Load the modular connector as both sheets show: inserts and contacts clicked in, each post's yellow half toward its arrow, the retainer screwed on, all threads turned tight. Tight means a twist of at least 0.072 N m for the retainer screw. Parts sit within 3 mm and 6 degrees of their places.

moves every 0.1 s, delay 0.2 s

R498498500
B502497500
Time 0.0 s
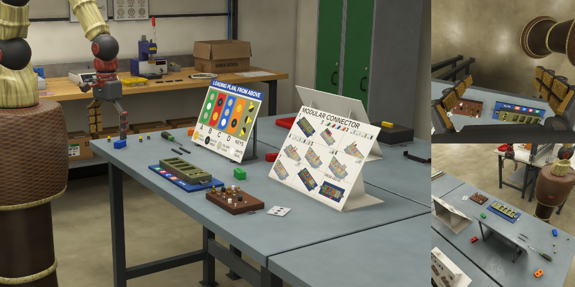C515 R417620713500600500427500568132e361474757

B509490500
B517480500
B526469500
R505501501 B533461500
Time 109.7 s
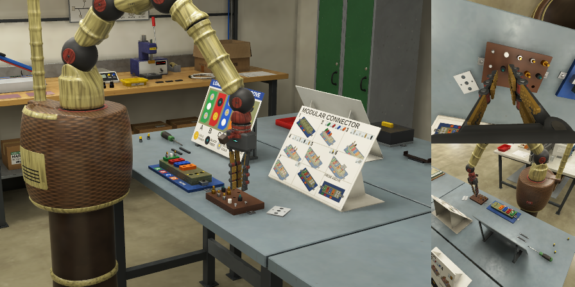C515 R521663722500600500427500569024e459513750

R499508500
R498514500
R499517499
R498517500
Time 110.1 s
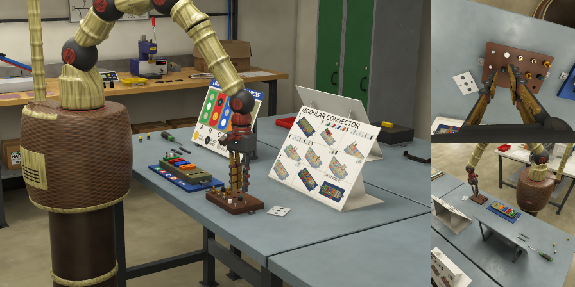C515 R521665722500600500427500569024e460514750

R499511500
R499504500
hold
hold
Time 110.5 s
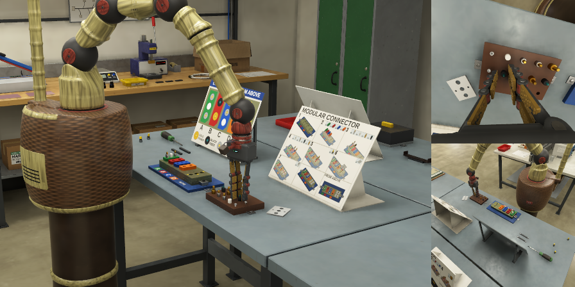C515 R522672722500600500427500569024e462519749

R498498500500500500482
hold
hold
hold
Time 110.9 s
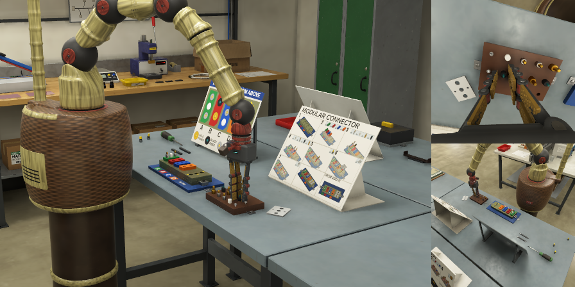C515 R521672722500600500427500569024e462520749

R499498500
hold
hold
hold
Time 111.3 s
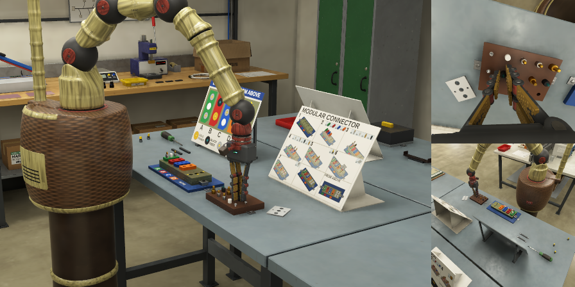C515 R521672722500600500427500569013e462520749

hold
hold
hold
hold
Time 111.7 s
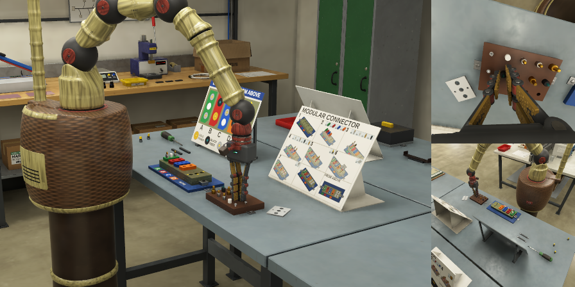C515 R521672722500600500427500569012e462520749

hold
hold
R499497500
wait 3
R499494500
R499489500
R499482500
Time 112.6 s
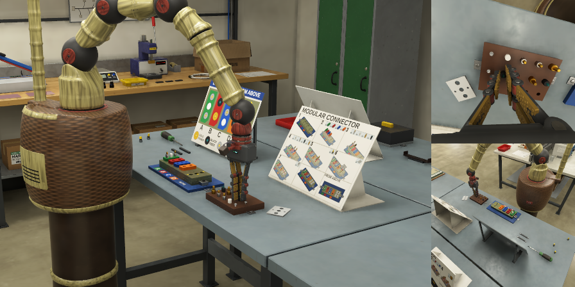C515 R521672722500600500427500569012e462520749

R498478501
R496468504
R492462510
R485466524
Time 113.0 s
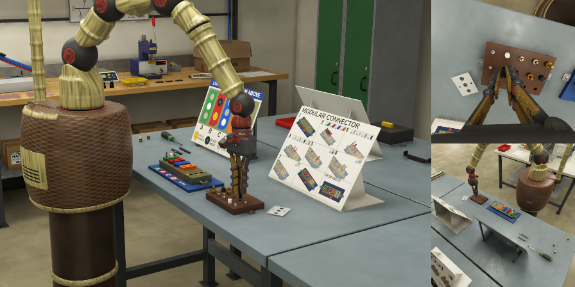C515 R521665722500600500427500569012e460515750

R476478539
R470488548
R470492549
R470495549
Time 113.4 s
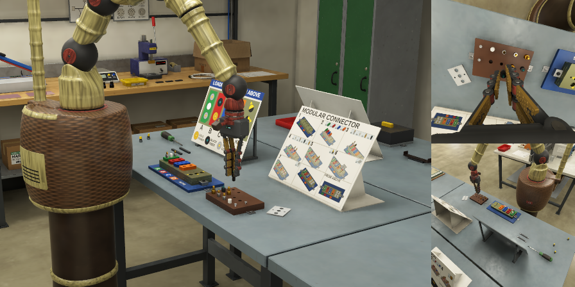C515 R515653734501600499427501569012e454503757

R470496549
R469495549
R469495549
R469495549
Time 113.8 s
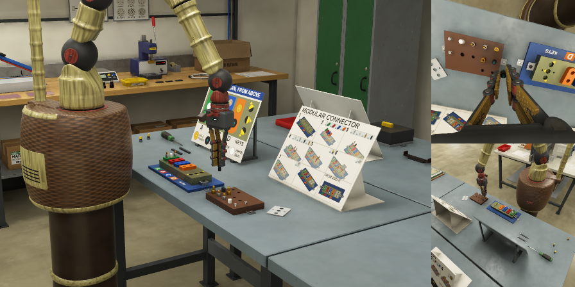C515 R503652754500600499427501569012e448495768

R469495549
R470495549
R470495549
R470495549
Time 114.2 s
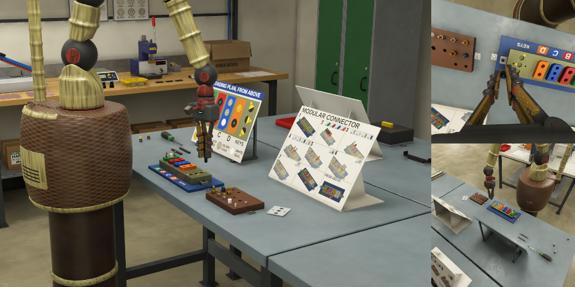C515 R490650774500600499427501569012e442489779

R470495549501500500500
R470495549
R470495550
R470496549
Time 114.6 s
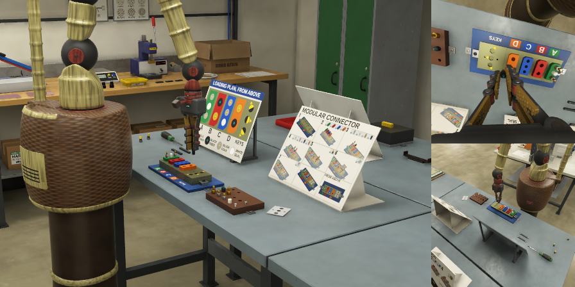C515 R478648794501600499427501569012e435484790

R471499547
R478514534
R487527520
R495529507
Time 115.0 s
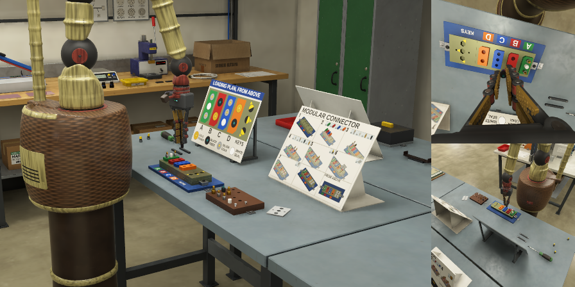C515 R466648814501600499427501569012e429481802

R499519501
R500508499
hold
R498499500
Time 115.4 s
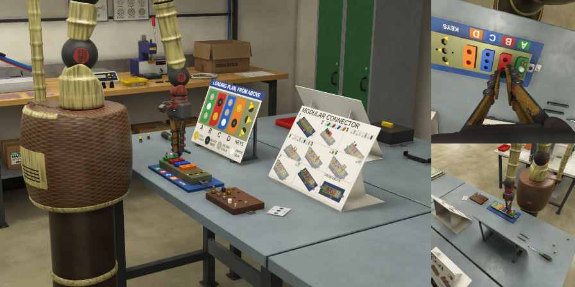C515 R465658817500600500427500569012e435489807

hold
hold
hold
hold
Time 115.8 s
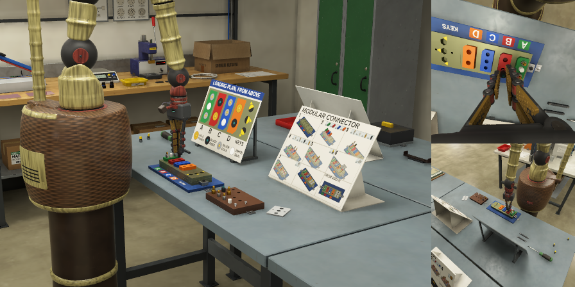C515 R464659817500600500427500569012e435489807

R499499499
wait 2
R499499500
hold
R499500500
R499502499
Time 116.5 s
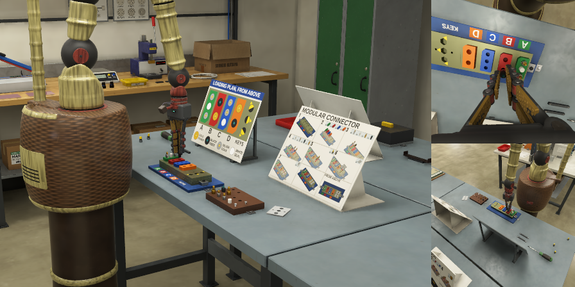C515 R465659817500600500427500569012e436489807

R499504499
R499504499
R499504500
R500504500
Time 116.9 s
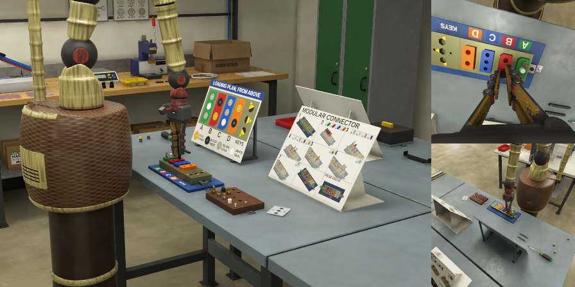C515 R465660817500600500427500569012e437490807

R499504500
R499504500
R499504499
R499504500
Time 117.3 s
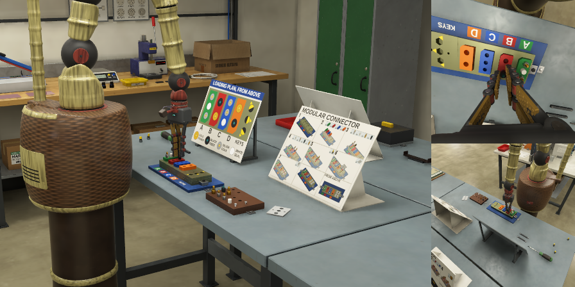C515 R465663817500600500427500569012e438492808

R499504500
R499504500
R499506499
R499508499
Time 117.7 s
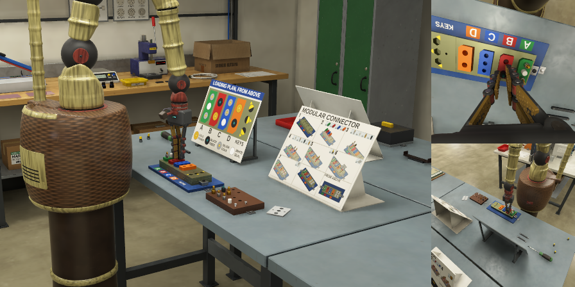C515 R465664817500600500427500569012e440494808

R499508500
R500499500
hold
R499499499
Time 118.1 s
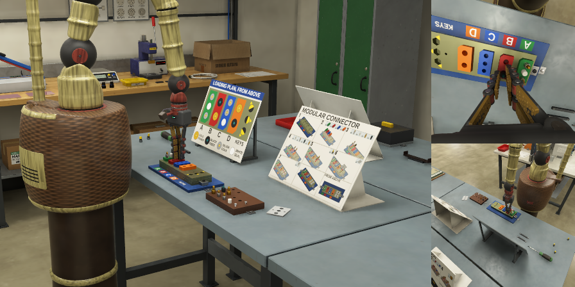C515 R465665817500600500427500569012e440494808

hold
hold
hold
R499499499500500500510
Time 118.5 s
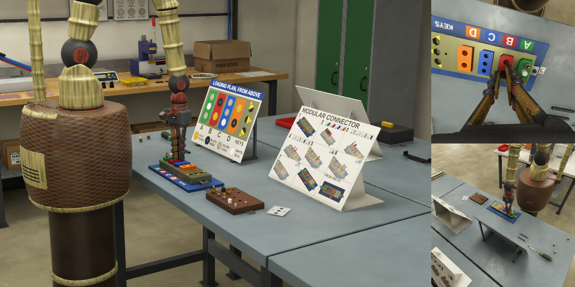C515 R465665817500600500427500569012e440494808

R499499499500500500508
hold
hold
hold
hold
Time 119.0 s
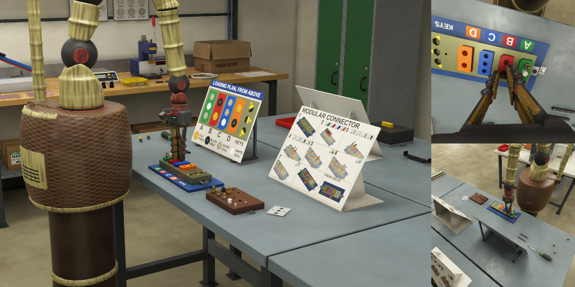C515 R465665817500600500427500569020e440494808

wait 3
R499493500
R499486500500500500504
R499476499500499500500
R501471494
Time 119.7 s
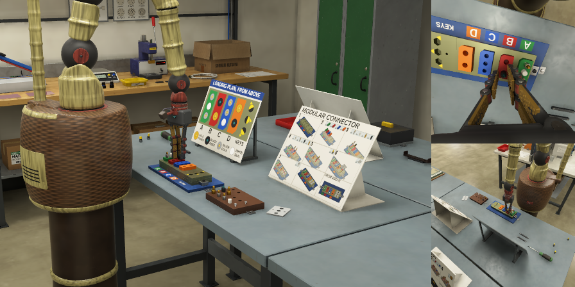C515 R465663817500600500427500569020e439494808

R508473479500498500500
R515482462500496500500
R521494450500496500500
R523503446500496500500
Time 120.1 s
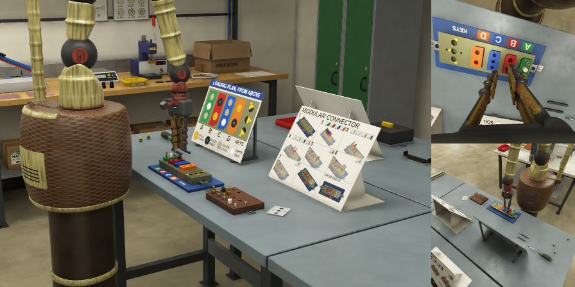C515 R467653812500600500426500567024e433486804

R523508445499496500500
R523508446499496500500
R522508446499496500500
R522507446499496499500
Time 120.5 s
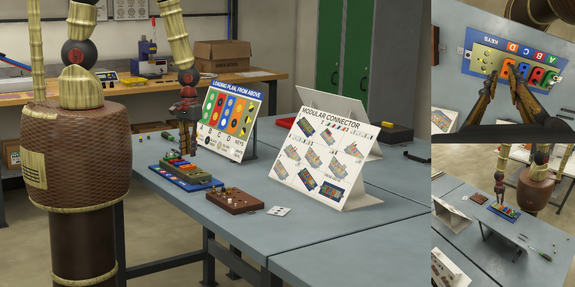C515 R477655790500600501422499562024e438487790

R522508445498496499500
R522508445498496499500
R522508446499496500500
R522507446499496500500
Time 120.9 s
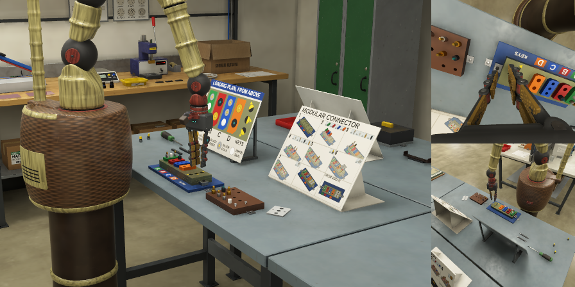C515 R487658768500600501418499558024e444493776

R520507450499496500500
R517506456
R513504467498498499500
R508502479
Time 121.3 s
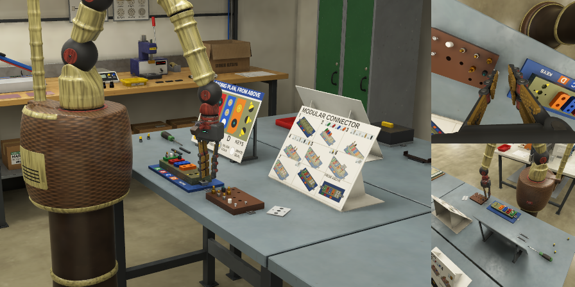C515 R496662747499600501415498553024e449499763

R503500491
hold
hold
hold
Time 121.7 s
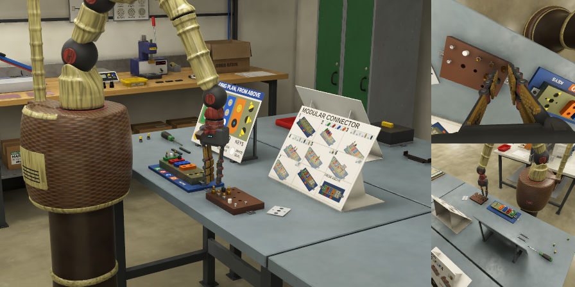C515 R499663739500600500415500552024e451503758

R499503499
R499508500
R498514500
R498517501
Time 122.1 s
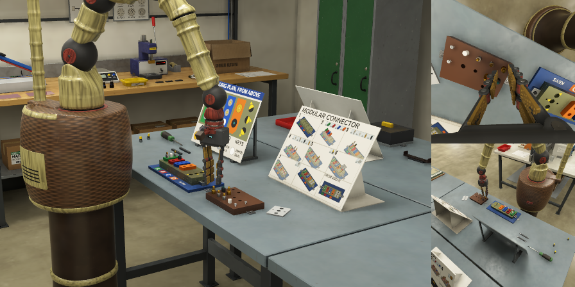C515 R499664739500600500415500552024e451503758

R498516501
R499511500
R498504500
R498500500
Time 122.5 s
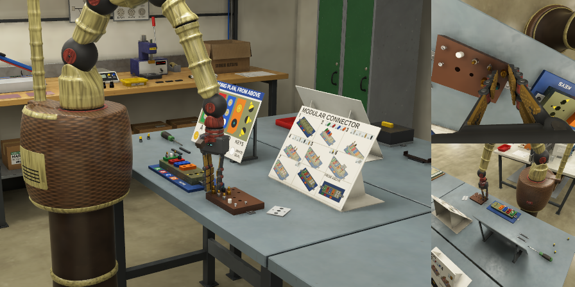C515 R499671739500600500415500552024e454508757

hold
hold
R499498500501500499482
hold
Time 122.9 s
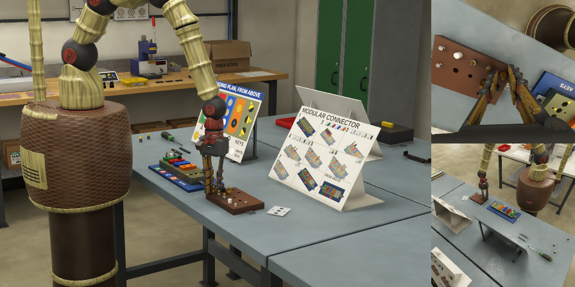C515 R499672739500600500415500552024e455509757

R499498500500500500500
hold
R499498500
hold
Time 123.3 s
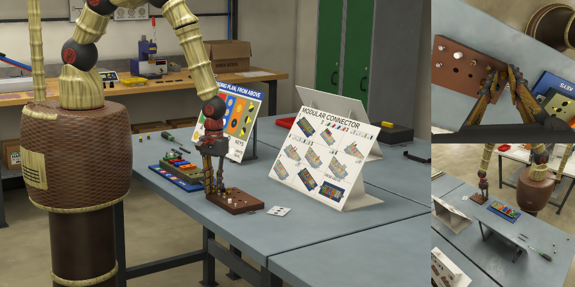C515 R499672739500600500415500552024e454509757

hold
hold
hold
hold
hold
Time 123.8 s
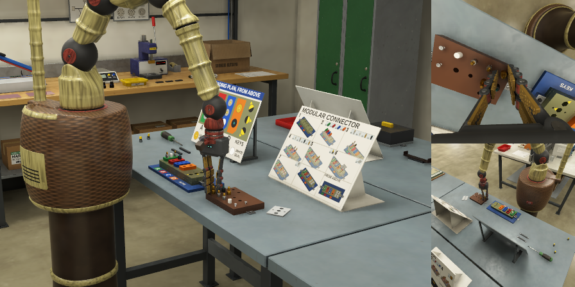C515 R499672739500600500415500552020e455509757

hold
hold
hold
hold
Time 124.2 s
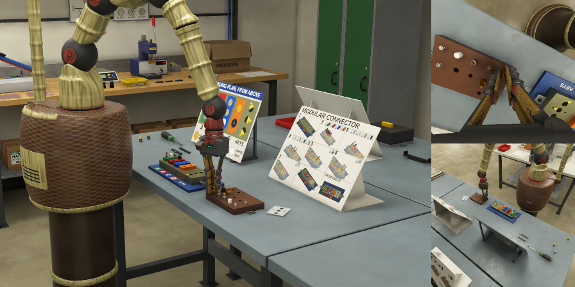C515 R499672739500600500415500552012e455509757

hold
hold
hold
R498498500
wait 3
R498493500
R498488500
R499483500
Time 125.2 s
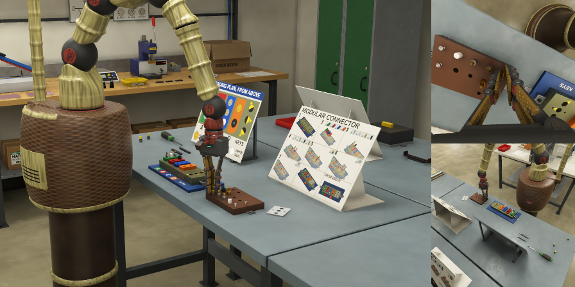C515 R499672739500600500415500552012e454509757

R498479501
R497469504
R494462509
R486466523
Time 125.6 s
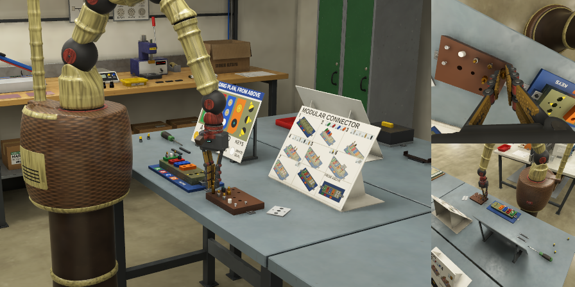C515 R499666739500600500415500552012e452505758

R478476537
R474487547
R473492549
R473495549
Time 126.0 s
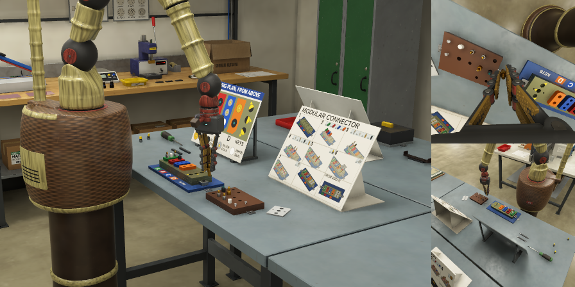C515 R494654748501600500415501552012e444493765

R473494548
R472494548
R472494549
R472494549
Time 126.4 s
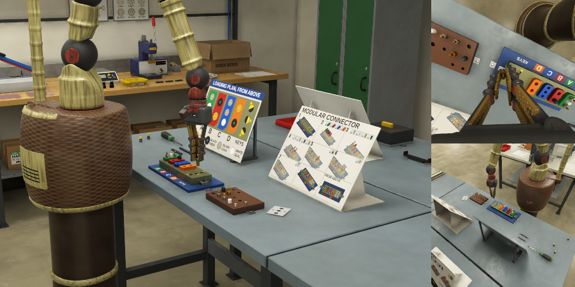C515 R484651768500600499415501552012e438487777

R472494549
R472494549
R473494549
R473495549
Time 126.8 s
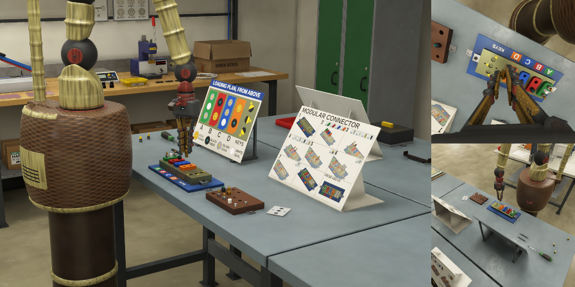C515 R472649789501600499415501552012e432483789

R474499546
R481514533
R489528518
R496528507
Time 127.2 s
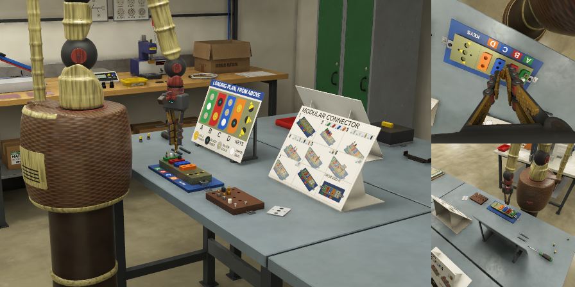C515 R461648808501600499415501552012e426480800

R500519501
R500508499
hold
hold
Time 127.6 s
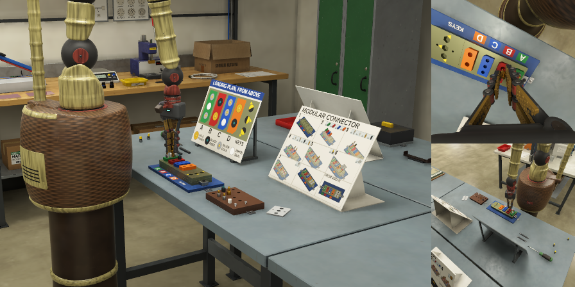C515 R459658814500600500415500552012e433488805

hold
hold
R500501500
R499502499
